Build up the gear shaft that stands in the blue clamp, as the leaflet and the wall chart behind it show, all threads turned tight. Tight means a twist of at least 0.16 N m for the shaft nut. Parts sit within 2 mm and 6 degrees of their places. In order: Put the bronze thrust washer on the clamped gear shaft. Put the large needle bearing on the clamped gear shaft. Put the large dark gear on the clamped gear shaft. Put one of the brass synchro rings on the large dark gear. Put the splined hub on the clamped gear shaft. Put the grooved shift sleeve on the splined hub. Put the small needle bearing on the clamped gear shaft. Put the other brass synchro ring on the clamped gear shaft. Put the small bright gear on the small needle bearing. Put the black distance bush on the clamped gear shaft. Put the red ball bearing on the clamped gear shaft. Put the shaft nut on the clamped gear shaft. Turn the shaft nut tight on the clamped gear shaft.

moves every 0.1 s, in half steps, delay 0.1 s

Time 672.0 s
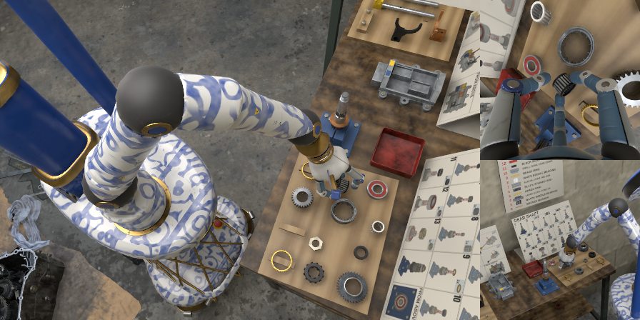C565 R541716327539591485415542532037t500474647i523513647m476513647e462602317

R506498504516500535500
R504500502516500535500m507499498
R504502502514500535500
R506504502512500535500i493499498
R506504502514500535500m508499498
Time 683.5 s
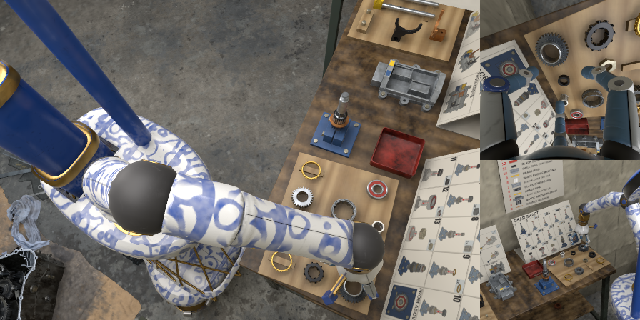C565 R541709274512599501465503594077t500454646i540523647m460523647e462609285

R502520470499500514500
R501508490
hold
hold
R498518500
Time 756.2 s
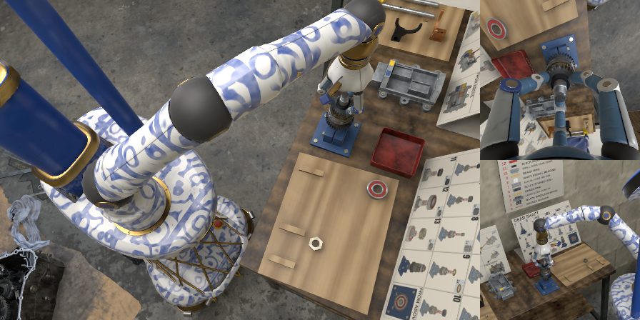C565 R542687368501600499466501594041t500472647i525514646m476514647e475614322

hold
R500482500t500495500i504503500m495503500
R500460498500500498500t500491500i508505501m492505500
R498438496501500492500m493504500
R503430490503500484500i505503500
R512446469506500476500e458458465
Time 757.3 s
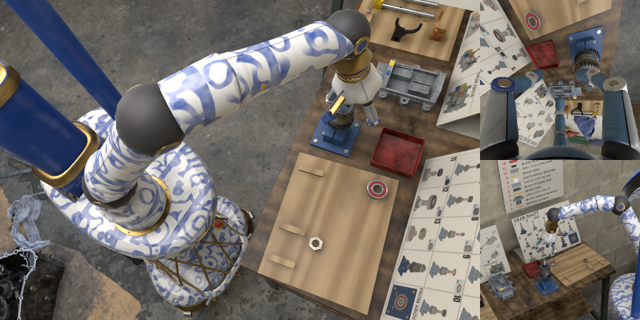C565 R549676353530595505466506594059t500463647i533519647m468519647e461601310

R532576432502500494500
R530578438500500506500
R532582444497500516500
R530586446494500524500
R525582455494500530500
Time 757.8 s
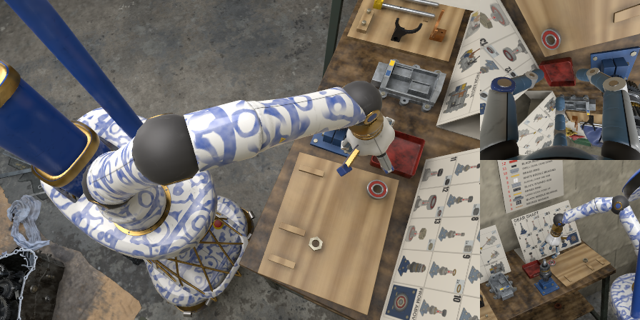C565 R558696335530595506466505594059t500463647i533519647m468519647e469609302

R523578461492500534500
R518568469492500532500
R514556477494500528500
R507532488497500516500
R502512496
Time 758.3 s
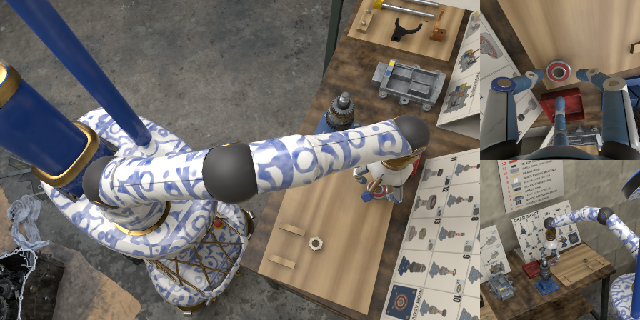C565 R563716325502600501465500594059t500463647i533519647m468519647e486631303

hold
R500498500
hold
hold
R498516498
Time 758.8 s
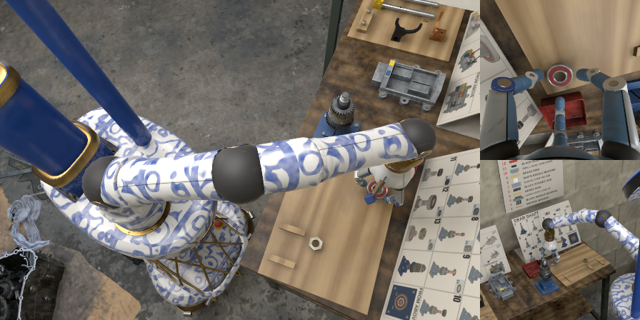C565 R563717325500600500465500594059t500463647i533519647m468519647e487633303

R498534498
R500534498
R500524500
hold
hold
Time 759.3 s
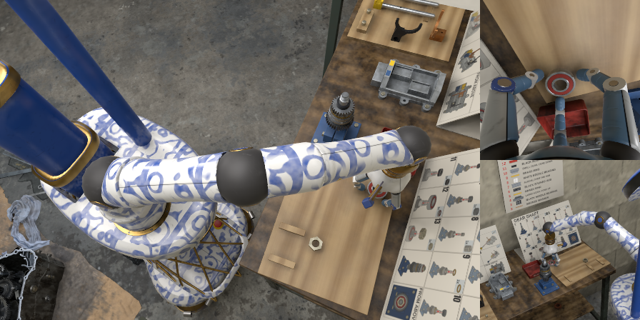C565 R563724325500600500465500594059t500463647i533519647m468519647e489636303

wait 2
R500500500t500503500i498499500m503498500
Rt500506500i496498500m505497500
hold
Rt500506500i496498500m505497500
Rt500506500i496497500m505497500
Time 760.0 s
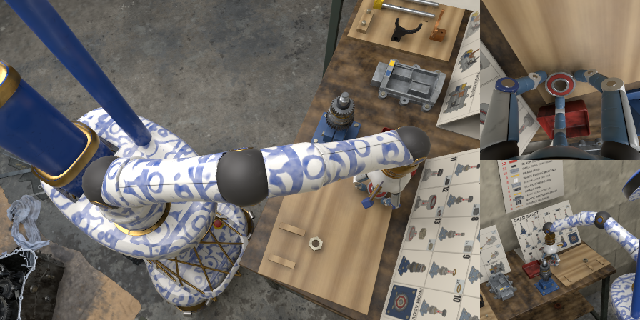C565 R563724325500600500465500594050t500468647i529517647m472516647e489636303

Rt500501500i496497500m505497500
Rt500504498i497498499m504497498
Rt500510496i489494496m512493495
Rt500517494i482490492m519489491
Rt500518493i479488491m521488490
R500496500
R500480500m521487490
R498462500500500498500
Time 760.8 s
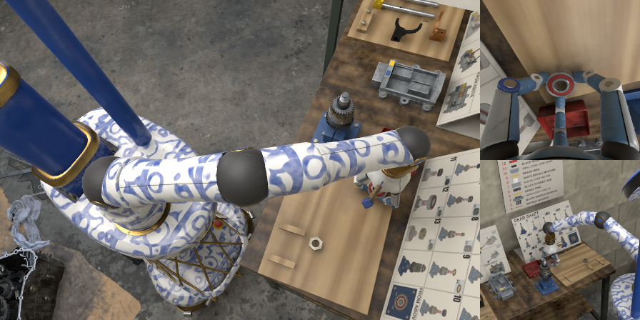C565 R563724325500600500465500594044t500471646i527516646m475515646e489636303

R496444504501500488500
R494430508503500478500
R489422513506500472500
R484422523508500470500
R478418535508500470500
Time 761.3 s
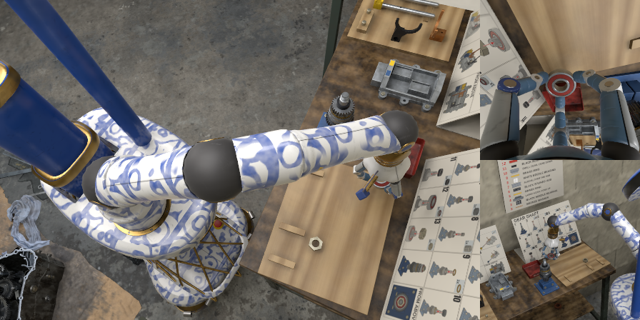C565 R562707327517598503465503594044t500471646i527516646m475515646e480622301

R473416540508500472500
R473418548505500480500
R472422554503500488500
R472426560500500500500
R470430564499500510500
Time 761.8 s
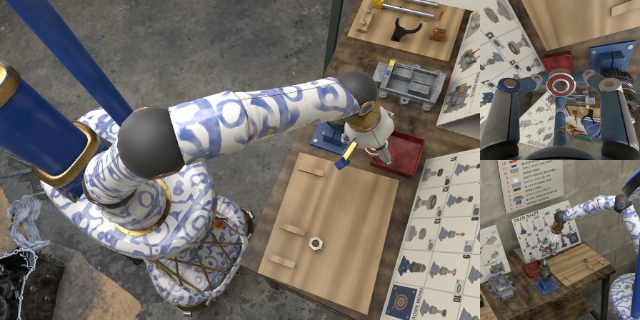C565 R555685340536593507466506594044t500471646i527516646m475515646e463603304

R467436570497500518500
R467446574494500526500
R467462576494500532500
R469480574494500534500
R474500562492500532500
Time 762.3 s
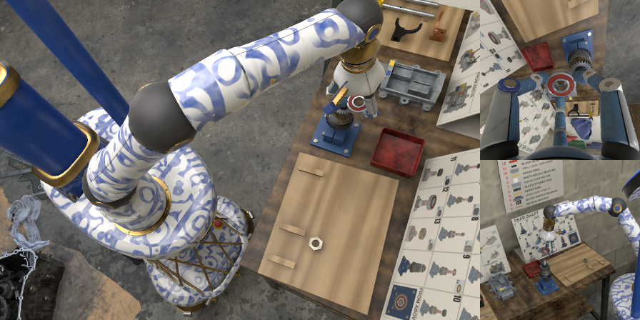C565 R546671359516599504466502594044t500471646i527516646m475515646e465604314

R479514551494500528500
R488514527497500516500
R495506510
hold
hold
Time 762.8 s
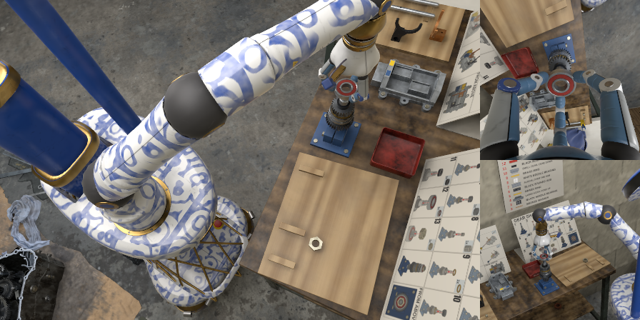C565 R542673368501600500466500594044t500471646i527516646m475515646e474612323

R502510498
R502520498502500502500
R500530498
R500534498
R500528500
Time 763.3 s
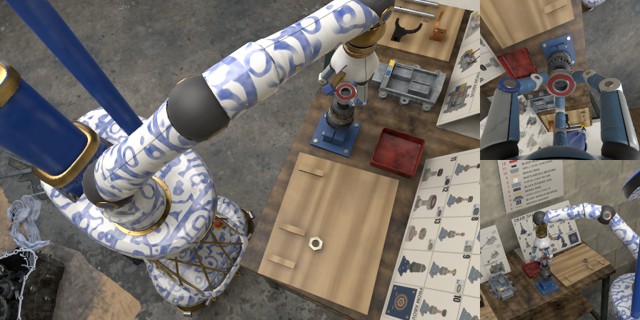C565 R542679368500600501466499594044t500471646i527516646m475515646e474613322

R500522500
R500518500
R500516500t500512496i484491494m516490493
R500508500t500504499i494497498m505496498
Rt500499500i500501500m499500500
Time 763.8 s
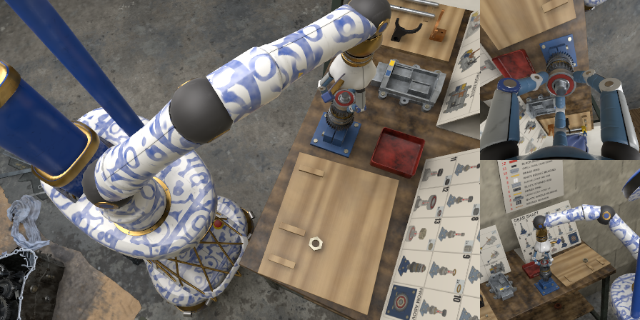C565 R542684368500600501466499594044t500471646i527516646m475515646e475614322

Rt500499500i501501500m499501500
Rt500499500i501501500m499501500
Rt500498500i502501500m498501500
Rt500494500i505503500m494503500
Rt500494500m495503500
Ri502501500m496502500
hold
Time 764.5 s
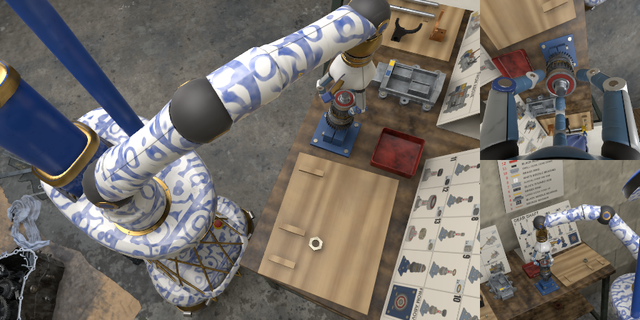C565 R542684368500600501466499594058t500463647i533519647m468519647e475614321

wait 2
R500480500
R498456498500500496500t500503500i498499500m503498500
R493436484501502484500t500505500i493496500m505497500
R488430463504502474500t500505500i496497500
R480454435504502466500t500505500i496497500m505497500e406424442
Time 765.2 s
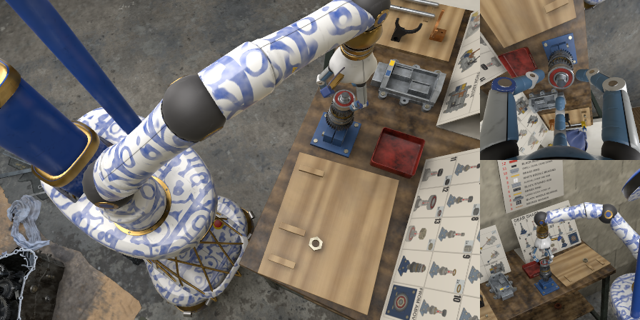C565 R542676366505600501466501594055t500465647i531518647m470518647e471610320

R472492410504504464500t500505500i496497500m505497500e388424441
R468524400504504470500t500502499i497498499m503498499e388438459
R468540400504504474500t500508498i490494497m510494497
R472550404503506480500t500502499i498499499m502499499
R474556406503506484500t500506499i493496498m507496498
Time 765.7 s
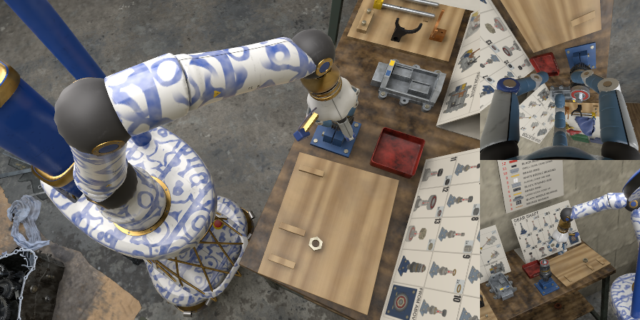C565 R536675344534594504470506595039t500472646i524513646m477514646e444592309

R474560408503504492500t500498502i503502502m496502502
R476560412502504500500
R477562414501506510500t500497501
R477566414499506516500
R479568415499506522500
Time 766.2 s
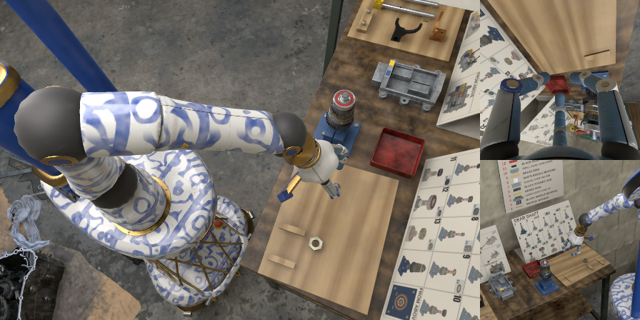C565 R529691320538592505475505597038t500473647i523513647m476513647e438591303

R481570419498504528500
R483570423496504534500
R483570425496504536500
R488562439496502532500
R491552453494502526500
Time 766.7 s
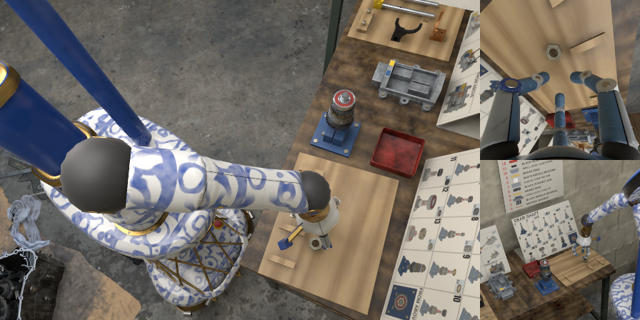C565 R524710298513599502478501598039t500472647i524514647m476514647e451600290

R494530476495502516500
R496510494
hold
hold
hold
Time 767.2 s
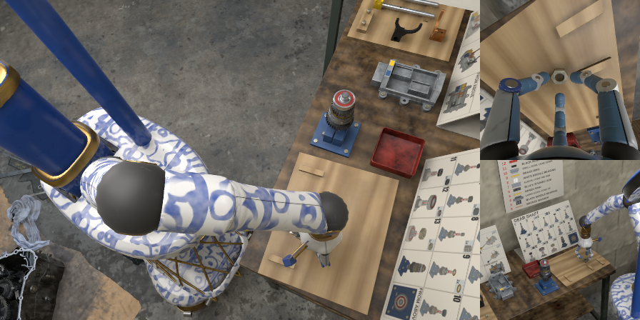C565 R522718292500600500479500598039t500472647i524513647m476514647e458605286

hold
R500516498
R500532498
R500534500
R500522500
R500510500
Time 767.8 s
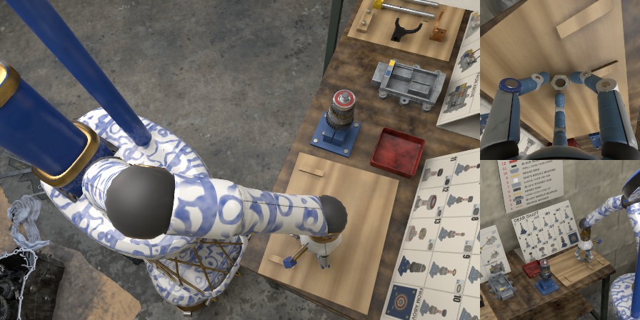C565 R522723291500600500479500598039t500472647i524513647m476514647e460608285

hold
hold
hold
Rt500505500i495498500m505497500
hold
Rt500505500i495497500m505497500
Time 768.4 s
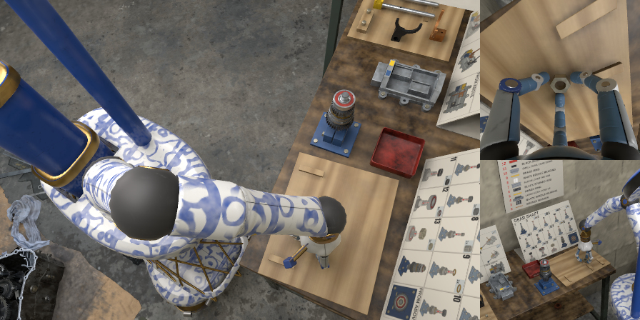C565 R522724291500600500479500598038t500473647i523513647m476513647e461608285

Rt500505500i495497500m505497500
Rt500505500i495497500m505497500
Rt500501500i498499499m502499499
Rt500506497i491495495m509495495
Rt500512494i484490490m517490490
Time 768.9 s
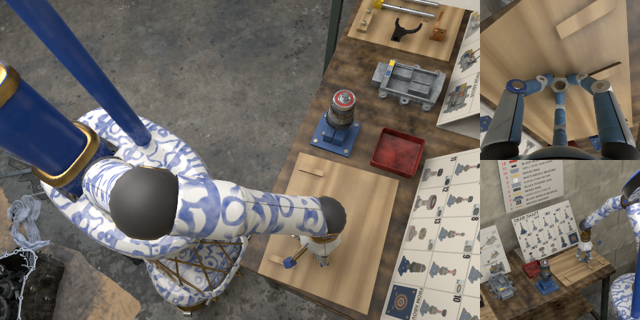C565 R522724291500600500479500598027t500478647i519511647m481511648e461608285

Rt500516492i479488488m521488488
hold
R500488500
R500470500
R501454510500496494500i481488489
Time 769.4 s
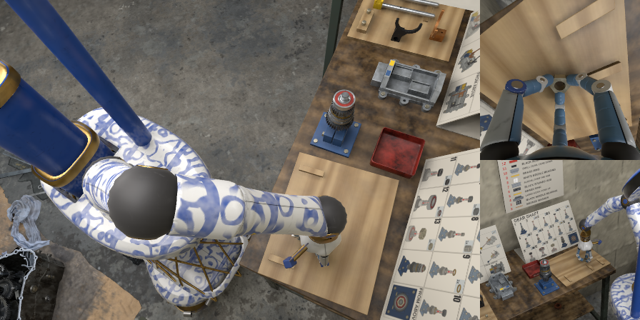C565 R522723291500600500479500598024t500480646i517510646m482510646e460608285

R506446526501490484500
R507446543501482478500
R509450549502478474500
R511454551500474476500
R511458551497472478500
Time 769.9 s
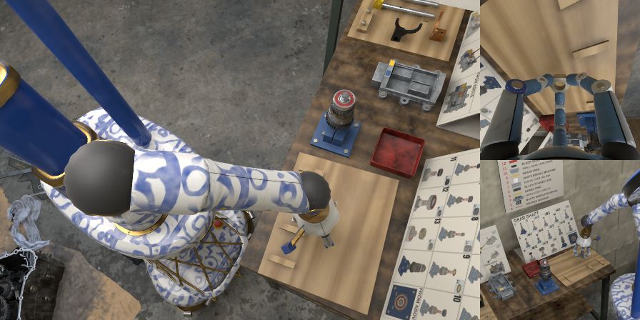C565 R524709301518598501466505594024t500480646i517510646m483510646e450599290

R513460553497470478500
R513460553495470480500
R511460551493470484500
R511462551491468485500
R513464551491468487500
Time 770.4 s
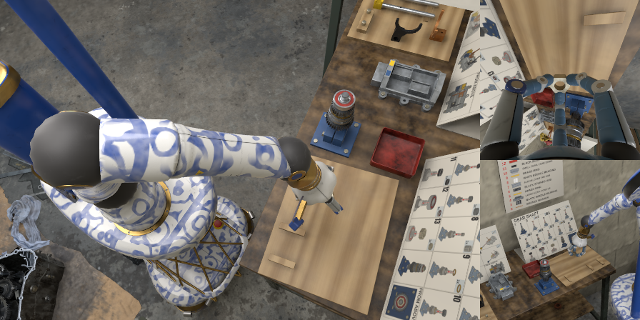C565 R528698315534594503443518580024t500480646i517510646m483510646e442593297

R515462553489466491500
R515462551488466493500
R513464551488468497500
R515464553486466499500
R515466555486466501500
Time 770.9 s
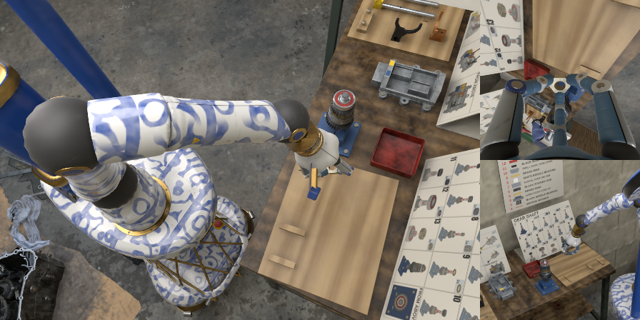C565 R532688329539592504423530557024t500480646i517510646m483510646e440592301

R515466555486466505500
R515466555487468509500
R517468555489468511500
R517468555489468513500
R516470557489470515500
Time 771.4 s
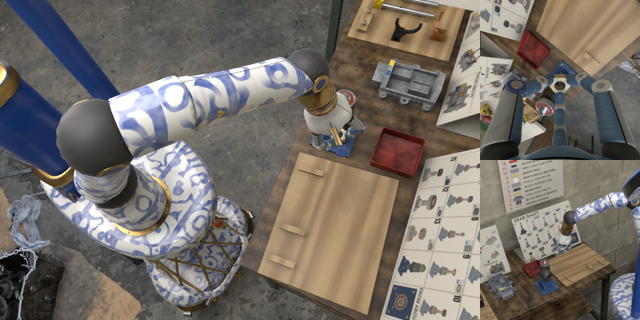C565 R535679344531595504408529527024t500480646i517510646m483510646e448595302

R518470561491470519500
R520474561491472521500
R520478565492474524500
R520488565494476524500
R518504559496480524500
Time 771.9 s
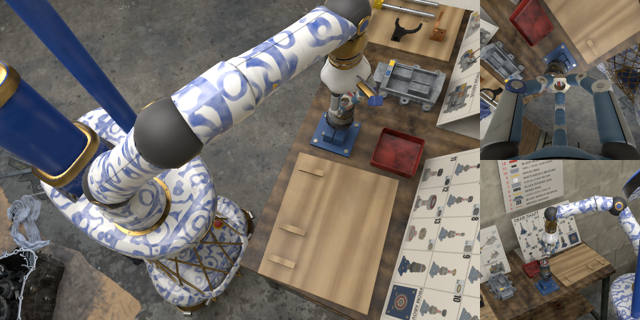C565 R540672360511599501401511499024t500480646i517510646m483510646e467606308

R513510543497486518500
R505508520497494508500
hold
hold
hold
